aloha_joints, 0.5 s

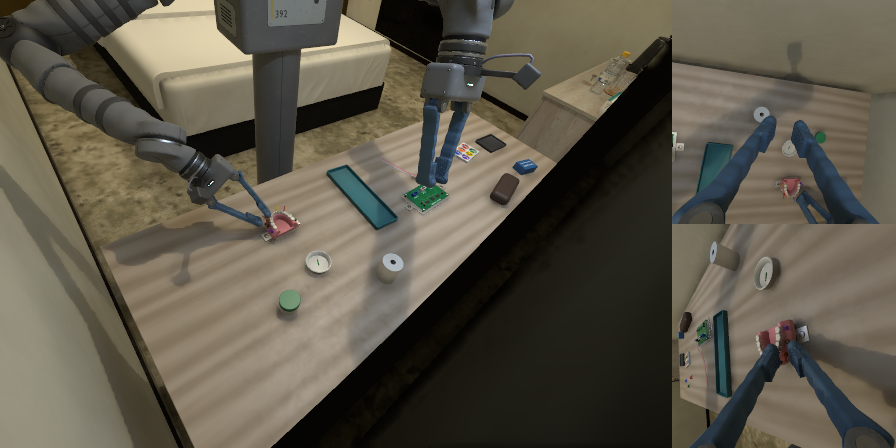R joints -14 67 -9 117 96 -44 36, 452 -303 48, 47 57 -67, 1 -77 -64, 12. L joints 100 -7 -90 45 -117 88 29, 712 -123 306, 35 -20 -91, -1 -98 21, 22. Camera 896 -529 609, -45 49 -75, 60 79 16
[1.739, -0.118, -1.575, 0.779, -2.046, 1.530, 0.500, 0.18, -0.237, 1.173, -0.161, 2.043, 1.684, -0.768, 0.620, 0.10]

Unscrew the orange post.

[1.739, -0.118, -1.575, 0.780, -2.047, 1.530, 0.501, 0.18, -0.290, 1.191, -0.115, 2.062, 1.697, -0.760, 0.432, 0.06]
